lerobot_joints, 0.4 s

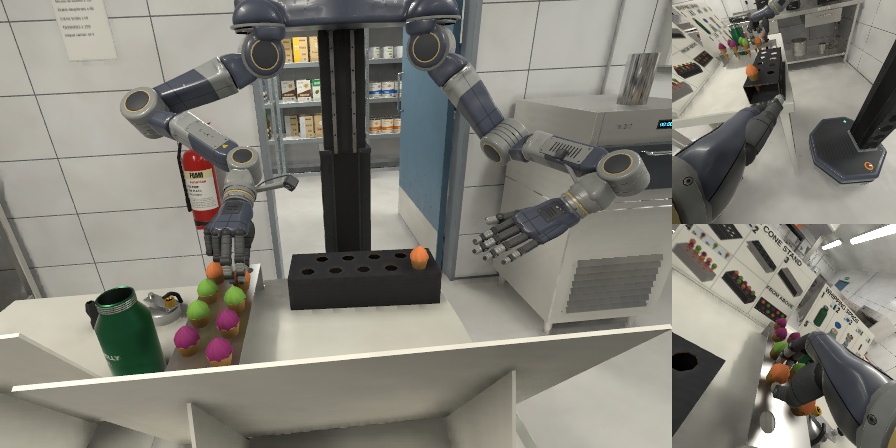R joints 73 65 -128 110 -16 -52 95, 483 -246 92, 36 -3 -93, 93 -8 36, 27, tips 15 25 124, 24 68 126, 6 67 125, -10 40 64, -21 39 57. L joints 59 43 -55 57 75 -110 -77, 384 319 57, -44 -14 -89, -25 97 -3, 28, tips 55 -104 74, 27 -141 100, 5 -154 102, -17 -145 97, -40 -123 85. Torso joints 692. Base. Camera 1067 -94 434, -91 4 -40, 7 100 -4
{"right_j1.pos": 73.3, "right_j2.pos": 65.4, "right_j3.pos": -128.2, "right_j4.pos": 110.0, "right_j5.pos": -15.9, "right_j6.pos": -52.5, "right_j7.pos": 95.5, "right_grip.pos": 29, "right_thumb_x.pos": 15.1, "right_thumb_y.pos": 25.0, "right_thumb_z.pos": 124.2, "right_index_x.pos": 24.0, "right_index_y.pos": 67.5, "right_index_z.pos": 125.9, "right_middle_x.pos": 6.1, "right_middle_y.pos": 67.2, "right_middle_z.pos": 125.1, "right_ring_x.pos": -9.9, "right_ring_y.pos": 40.0, "right_ring_z.pos": 63.7, "right_little_x.pos": -21.3, "right_little_y.pos": 39.4, "right_little_z.pos": 57.4, "left_j1.pos": 59.5, "left_j2.pos": 43.1, "left_j3.pos": -54.7, "left_j4.pos": 56.7, "left_j5.pos": 74.6, "left_j6.pos": -109.9, "left_j7.pos": -77.0, "left_grip.pos": 30, "left_thumb_x.pos": 55.1, "left_thumb_y.pos": -103.8, "left_thumb_z.pos": 74.5, "left_index_x.pos": 26.6, "left_index_y.pos": -140.8, "left_index_z.pos": 100.5, "left_middle_x.pos": 4.5, "left_middle_y.pos": -153.5, "left_middle_z.pos": 101.8, "left_ring_x.pos": -17.5, "left_ring_y.pos": -144.7, "left_ring_z.pos": 97.0, "left_little_x.pos": -40.3, "left_little_y.pos": -123.1, "left_little_z.pos": 84.9, "t1.pos": 691.6, "forward.pos": 0.0, "left.pos": 0.0, "turn_left.pos": 0.0}

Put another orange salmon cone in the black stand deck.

{"right_j1.pos": 72.7, "right_j2.pos": 69.8, "right_j3.pos": -125.5, "right_j4.pos": 114.6, "right_j5.pos": -10.3, "right_j6.pos": -54.6, "right_j7.pos": 93.8, "right_grip.pos": 13, "right_thumb_x.pos": 16.0, "right_thumb_y.pos": 31.0, "right_thumb_z.pos": 123.1, "right_index_x.pos": 23.2, "right_index_y.pos": 61.9, "right_index_z.pos": 124.9, "right_middle_x.pos": 6.1, "right_middle_y.pos": 64.6, "right_middle_z.pos": 124.5, "right_ring_x.pos": -9.9, "right_ring_y.pos": 39.9, "right_ring_z.pos": 59.2, "right_little_x.pos": -20.3, "right_little_y.pos": 40.6, "right_little_z.pos": 54.4, "left_j1.pos": 59.5, "left_j2.pos": 43.2, "left_j3.pos": -54.7, "left_j4.pos": 56.7, "left_j5.pos": 74.6, "left_j6.pos": -109.9, "left_j7.pos": -77.0, "left_grip.pos": 30, "left_thumb_x.pos": 55.1, "left_thumb_y.pos": -103.7, "left_thumb_z.pos": 74.5, "left_index_x.pos": 27.0, "left_index_y.pos": -143.4, "left_index_z.pos": 96.9, "left_middle_x.pos": 4.8, "left_middle_y.pos": -152.9, "left_middle_z.pos": 102.1, "left_ring_x.pos": -17.5, "left_ring_y.pos": -145.0, "left_ring_z.pos": 96.8, "left_little_x.pos": -40.3, "left_little_y.pos": -123.1, "left_little_z.pos": 84.8, "t1.pos": 691.3, "forward.pos": 0.0, "left.pos": 0.0, "turn_left.pos": 0.0}
